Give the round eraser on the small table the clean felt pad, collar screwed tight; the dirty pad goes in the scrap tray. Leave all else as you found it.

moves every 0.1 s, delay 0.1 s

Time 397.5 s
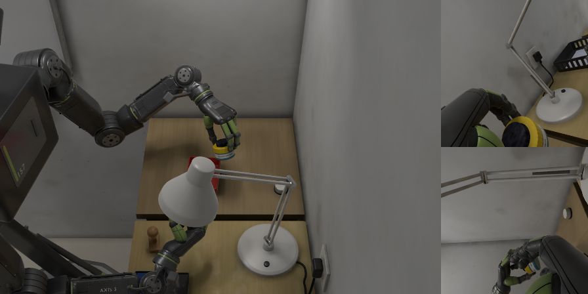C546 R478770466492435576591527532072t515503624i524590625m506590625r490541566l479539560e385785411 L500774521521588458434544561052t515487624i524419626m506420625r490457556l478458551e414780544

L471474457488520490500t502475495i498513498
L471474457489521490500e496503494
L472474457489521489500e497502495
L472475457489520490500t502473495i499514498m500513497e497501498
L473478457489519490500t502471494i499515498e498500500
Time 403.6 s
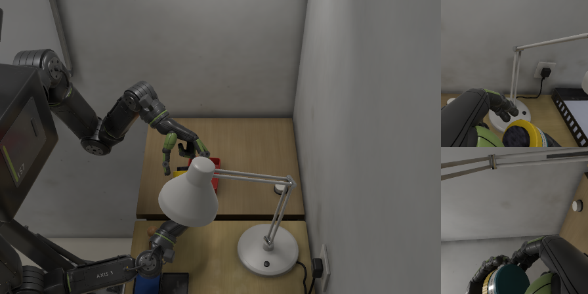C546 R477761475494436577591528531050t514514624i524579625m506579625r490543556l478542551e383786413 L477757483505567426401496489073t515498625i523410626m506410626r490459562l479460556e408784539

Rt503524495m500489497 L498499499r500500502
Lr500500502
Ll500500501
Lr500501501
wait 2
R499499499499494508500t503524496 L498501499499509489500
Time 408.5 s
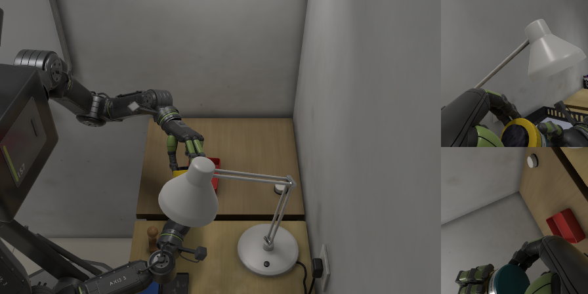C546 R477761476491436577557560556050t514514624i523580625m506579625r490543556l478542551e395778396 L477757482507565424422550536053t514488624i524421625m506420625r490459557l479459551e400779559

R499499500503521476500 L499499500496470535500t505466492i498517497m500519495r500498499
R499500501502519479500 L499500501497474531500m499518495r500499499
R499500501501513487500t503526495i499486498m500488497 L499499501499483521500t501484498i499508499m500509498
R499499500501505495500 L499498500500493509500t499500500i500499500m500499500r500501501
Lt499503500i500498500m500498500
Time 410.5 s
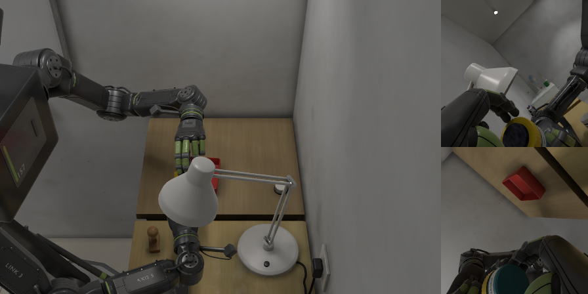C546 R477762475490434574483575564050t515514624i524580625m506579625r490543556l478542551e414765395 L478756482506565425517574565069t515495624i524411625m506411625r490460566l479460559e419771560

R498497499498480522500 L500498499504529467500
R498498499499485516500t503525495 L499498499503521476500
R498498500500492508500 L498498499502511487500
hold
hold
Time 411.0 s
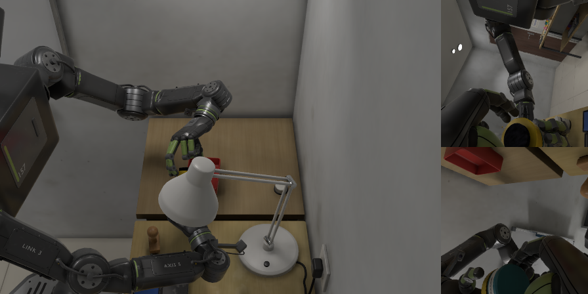C546 R477761476491433574440563549050t516514625i524580625m506579625r490543556l478542551e426755407 L478755482506565424576546546069t515495624i524411625m506411625r490460566l479461559e434763553

hold
hold
Lt500498500i500503500m500502500
L499500499t500488500i500512500m500512500
L499499499501501500500i500512500
L499499499t500496500i500502500m500502500
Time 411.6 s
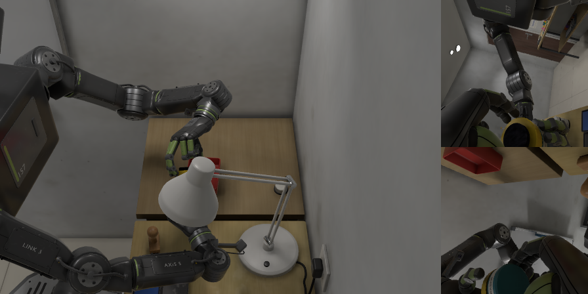C546 R477761476490433574440563549050t516514625i524580625m506579625r490543556l478542551e426755407 L478755482506565425576546546062t515492624i524415625m506415626r490460566l479461559e434763553

L499499499500500500500t501483498i499506499m500505498r500499498l500500499
R498499499500501499500 L499499499500498502500t502466493i498515498m500514496r500500497l501500497
R498499499501506493500 L498499499499490511500t503457487i498522496m499520494
R498499499501513485500 L498499500498481521500r500500497l501499497
R497499499502519478500 L497499500496473530500t505456486i498524495m499523493r500500497l501499497
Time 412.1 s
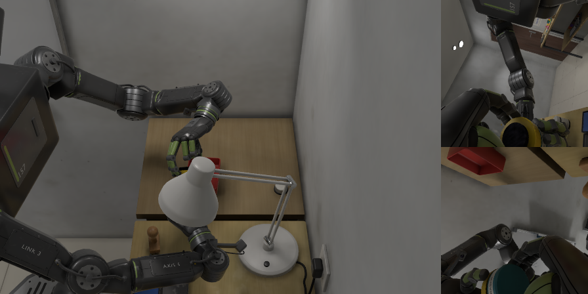C546 R477761476490433573445565552050t516514625i524579625m506579625r490543556l478542551e424756405 L478755482506566425570551550052t514486624i524419625m506419625r490460563l479461557e433764554

R497499499503523474500 L496499499496468536500t505459487m500523494
R497499500503524473500t500526495i498486498m501490498 L496500500496465538500t504462489i498521496m500521495r500500497l500500498
R498499500502524473500 L497500501495465538500t504467491i498517497m500517496l500500498
R499499500502522475500 L497500501495468535500t504472494i498515498m500514497r500499497l500500498
R499499499502520478500e476515496 L498500500496472532500t503476496i498513499m500513498l500499498e475492526
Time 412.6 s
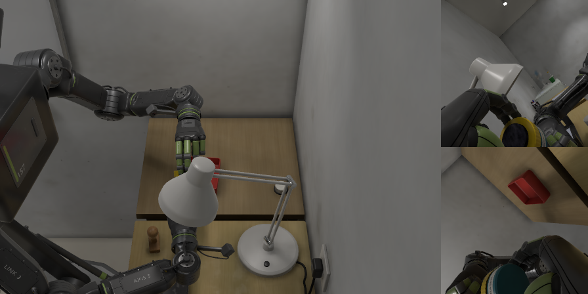C546 R477761476490435575505575566050t516514625i524580625m506579625r490543556l478542551e409768392 L477756483506566425488575565052t514486624i525420625m506419625r490460559l479460553e412772564

R499498499502518479500 L498500500497475530500t503480497i498511499m500511498
R499499499502517480500 L497500500497477528500t503481497r499499499e485498509
R499499499502517481500 L497499499497477526500t503480497i498512499l500499499e485518482
R499498499503518480500 L498499498497475528500t504474495i498515498m499515497r499498499e487531459
R499499500503520478500 L498499499497472533500t505467492i498519497m499518495e495529452
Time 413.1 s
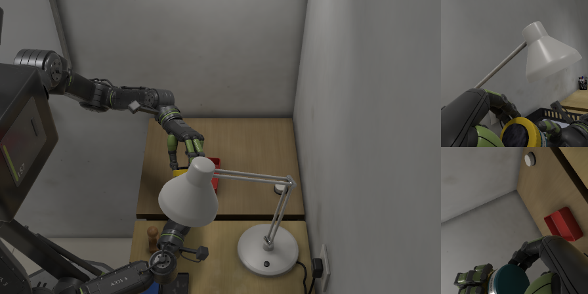C546 R477761476491437577555561557050t515514624i524580625m506579626r490543556l478542551e396777394 L477756483506564424425553539053t514486624i524419626m507418625r490459557l479459551e402772569

R499499500502520477500 L499499501497470535500t505465491i498520497m499519495
R499499500502519478500 L500499501497473532500m500519495
R499500501502515482500 L500499502498478525500
R498499501501508491500 L499496505500488514500
R498498500501503497500 L498494507t502467492i498518497m500516496
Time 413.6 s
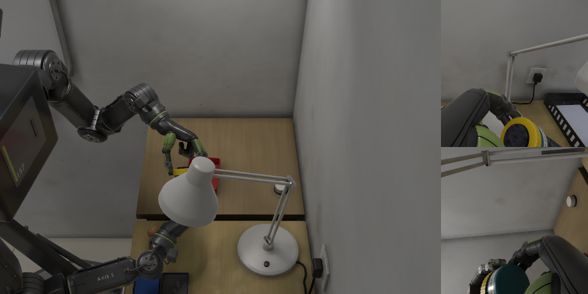C546 R477762475493437578589531533050t515514624i524580625m507579626r490543556l478542551e385785409 L476757483507564423400501492052t516486625i524420626m506419625r490457556l478458551e404782549

L498495504t501469493i498516497m500515496
Rt503524496 Lt501471494m500514497
R498499500 Lt501473494i498515498m500513497
Lt501474495i499514498
hold
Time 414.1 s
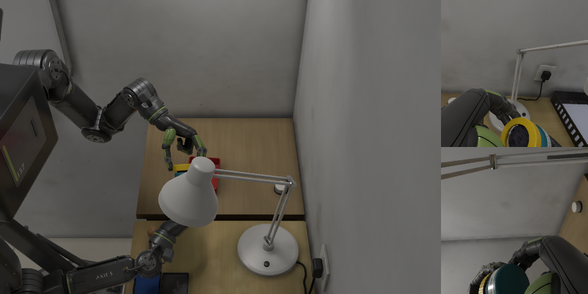C546 R477762475494437577591528530050t515514625i524580625m507579625r490543556l478542551e383785411 L476755485507564424401497489052t516487625i524420625m506419625r490457556l478458551e407781549

Rt502526495 Lt501473494
L499494508500501500500
L500487521502502499500
L507497530506508496500t501471494i498515498m500514497
L517518533512517494500t502469493i498516497m500515496e498487531
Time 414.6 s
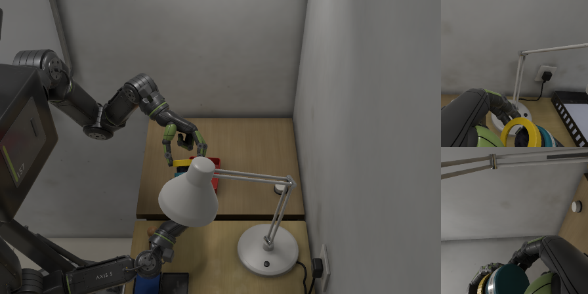C546 R477762475494437577591528530050t515514625i524580625m507579625r490543556l478542551e383785411 L476753490506565424401497490053t515487624i524420625m506419625r490457556l478458551e408780552

L523532534515522492500
L525534532516523491500
L525535527516522490500
L525535521516523490500
L524535515516523490500e521489502
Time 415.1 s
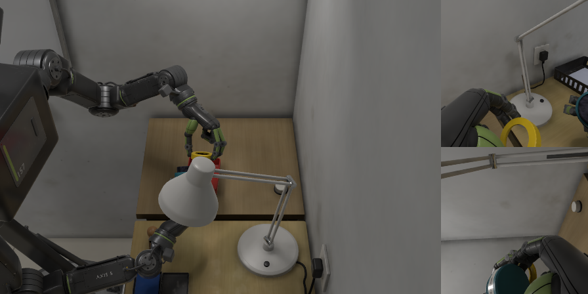C546 R477762476494437578591528530050t515514625i524580625m507579625r490543556l478542551e383785411 L489768508491582444405510529052t515487624i524420625m506419625r490457556l478458551e410771567

L525535510517522490500
L526536505517523490500
L526534501516523490500
L526535498516523490500t502470494i498515498m500514497
L526536497517523490500
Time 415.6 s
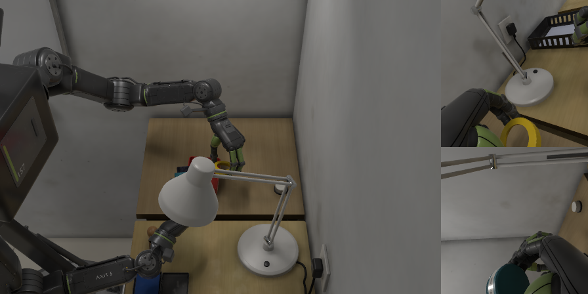C546 R477762476494437577591528530050t515514625i524580625m507579625r490543556l478542551e383785411 L503789514490596475430511570052t515487624i524420625m506419625r490457556l478458551e424765564

L522539497514519491500
L515543498510514493500
L507539499506508496500
L502528499t501472494i499514498m500513497
L500516499t500486498i499507499m500506499
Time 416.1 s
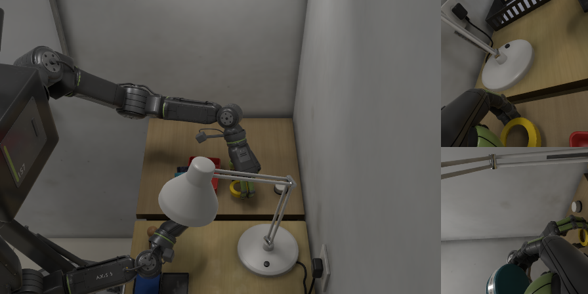C546 R477762475494437577591528530050t515514625i524580625m507579625r490543556l478542551e383785411 L514812513498600498455501589052t515487624i524420625m506419625r490457556l478458551e434763554

L499506500t500501500i500499500m500499500
L499502500t500502500i500497500m500497500
Lt500504500i500496500m500495500
Lt500510500i500490500m500490500r500501502l500501502
Lt500510500i500489500m500489500r500501504l500501503
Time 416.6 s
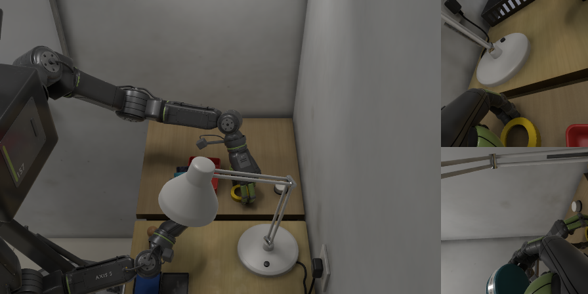C546 R476762476494437577591528530050t515514625i524580625m507579625r490543556l478542551e383785411 L515815513499600498455501589057t515489624i524417625m506417625r490457556l478458551e434764552

Lt500510500i499490500m500490501l501502506
L497501500m500492501r500501506l500500504
L497490500500501500500i500502500l500500502
L496474499t500495500i500503500m500501500r500501505l501501504
L490457500495503498500t500482500i500508501m500512499r500500501l501501502
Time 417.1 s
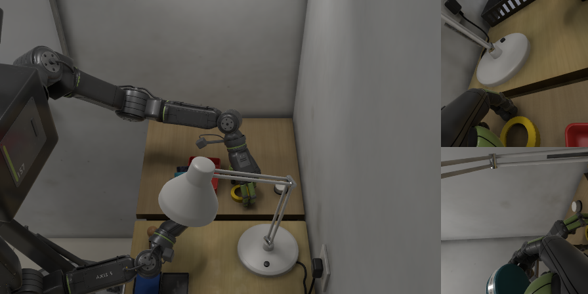C546 R477762476494437577591528530050t515514625i524580625m507579625r490543556l478542551e383785411 L514814513499600498456501590080t515500624i523406625m506405626r490459563l478460556e434764553

L478449501488506496500t501468498i499514501m500519498r500500498l501500499
L468447502483509495500t500496500i500504500m500502500r500500501l500500501
L463449502480512493500t500512500i501497499m500494501
L462451498479513492500i501493499r500500502l500500502
L462452492478513493500t500506500i501500500m500500501r500500501
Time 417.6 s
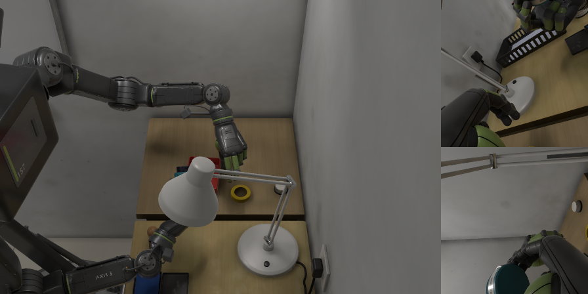C546 R476761476493437578591528530050t515514625i524580625m507579625r490543556l478542551e383785411 L503788514507597475469526592056t515486625i523414626m506415625r490460565l478461559e424764565

L464453483478513493500t500496500i500505500m500505500
L467454476479512493500e487514490
L469456470480512493500t500495500i500505500m500505500e493515484
L472459465481511493500t500496500i500505500m500505500
L476465467483510494500t500496500i500503500m500503500
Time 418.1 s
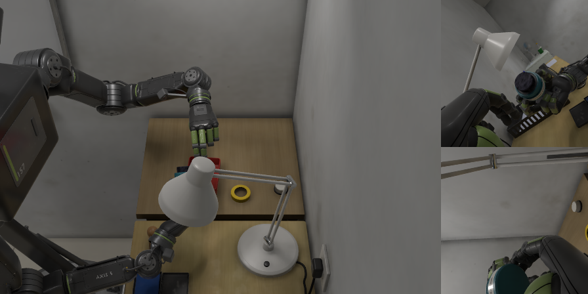C546 R477762476494437577591528530050t515514625i524580625m507579625r490543556l478542551e383785411 L484763503510578439496562578057t515489625i524417625m506417626r490460566l478461559e415770565

L481472474487508496500t501484498i499508499m500508498r500500498l501500498
L488482484492505497500t500495499i500503500m500504499r500500499l501500500
L494493493t499503500i500499500m500499500r500500501
L498498498499500500500t499508501r500500501
Li500498500l500500501
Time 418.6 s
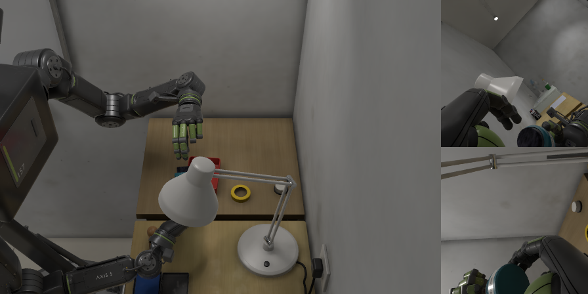C546 R477762475494437577591528530050t515514625i524580625m507579625r490543556l478542551e383785411 L476751491507564423510576564042t515480624i524423625m506423625r490460565l479461559e415774558

hold
L499501494
L500504486
L500507483
L500508485500500499500t500498500i500501500m500501500
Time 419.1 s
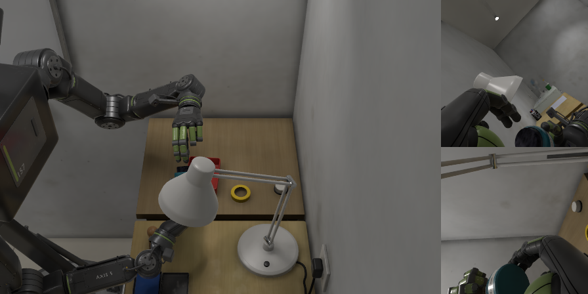C546 R477761476494437577591528530050t515514625i524580625m507579625r490543556l478542551e383785411 L476752489507563423509576564050t515485625i524421625m506420625r490460566l479461560e415775556

L500506490t500489500i500512500m500512500
L500503495t500489500
Lt500497500i500501500m500501500
Lt501491498i499502499m500501499r500500498l500500499
Lt501484496i499505498m500503498r500500497l500500497
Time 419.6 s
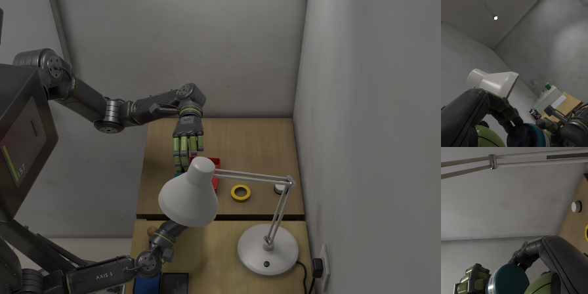C546 R477762475494437578591528530050t515514625i524580625m507579625r490543556l478542551e383785411 L477755484508563423510576564034t515478625i524429626m506430625r490460566l479461560e415776554

L498499498t502482496i499508499m500507498l501500497
Li499509498m500507498r500500497
R499499500 L498496507501499501500r500500497l501499498
L498491521503497502500t502483496l501500498
L500501534509493504500t502486497i499507499m500505499r500500497l500500498
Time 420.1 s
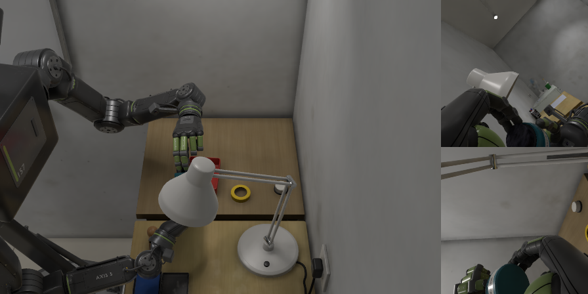C546 R477762475494437577591528531050t516514625i524580625m507579626r490543556l478542551e383785411 L477754485508564424509576564031t515475624i523429625m506430624r490460562l479460556e415776554

L503522540516488507500t501489497i500506499m500503499l500500498
L505536541520485509500r500499497l500500498
L506539539522484510500m500504499l500499498
L507539535522484510500t501488497i499508499m500505499r500499498l500499498
L508540532522483510500t502486497m500506499
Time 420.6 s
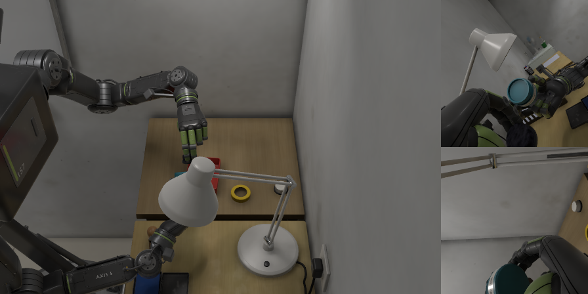C546 R477762476494437578591528530050t516514625i524580625m507579626r490543556l478542551e383785411 L479768507512585448483553583032t515475624i524428625m506429625r490459558l479460553e407770570

L509541531523483510500t502484496i499509498m500507498r500499499l500499499
L509540529523484510500
L508536524520485509500t502483496i499510498r499499499
L506528518516488506500r499499499
L503517511511493504500
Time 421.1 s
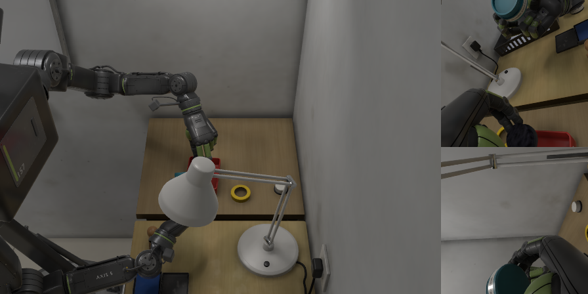C546 R477762476494437577591528530050t516514625i524580625m507579626r490543556l478542551e384785411 L484791525503599490450511586031t515475624i524428625m506430625r490458557l478459551e406764578

L501505504
Lt502486497i498509498m500506498
Lt501489498i498508499m500505499r500499499
hold
hold
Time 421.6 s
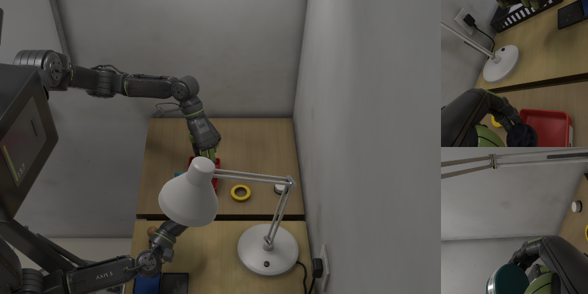C546 R477762476494437577591528530050t516514625i524580625m507579626r490543556l478542551e383785411 L486795529500600499444500583032t515475624i524428625m507430625r490457556l478458551e407763578

Li499507498m500504499
hold
hold
L499501499
L499510500
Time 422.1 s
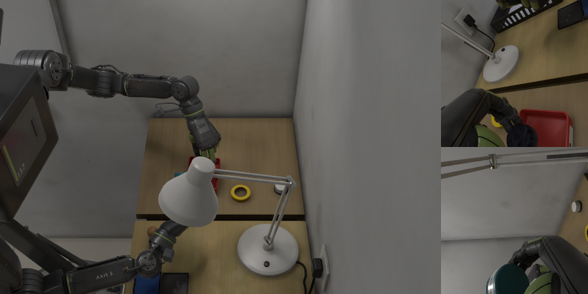C546 R477762476494437577591528530050t516514625i524580625m507579626r490543556l478542551e383785411 L486795529500600499445501583032t515476624i523429625m507430625r490457556l478458551e407763578

L498522501499499500500
L498531501498499500500
L499533500
L499526499
L499517499500500499500t501490498i500505499m500503499
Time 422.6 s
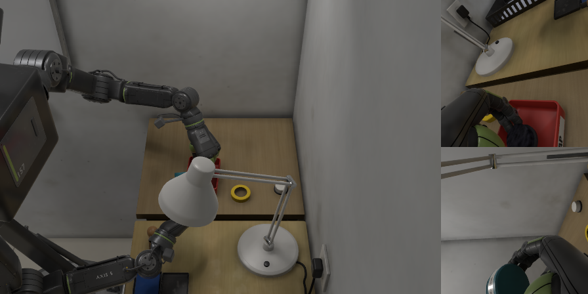C546 R477762476494437578591528530050t516514625i524580625m507579626r490543556l478542551e383785411 L486808529500600497444502583032t515476624i523429625m507430625r490457556l478458551e404767576

L499508499t500497500i500502500m500501500
Rt503525495m500489498 L499503499t500501500i500499500m500499500
Lt500503500i500497500m500497500
Lt500505500i500495500m500494500
Lt500507500i500493500m500492501r500502504l500501502
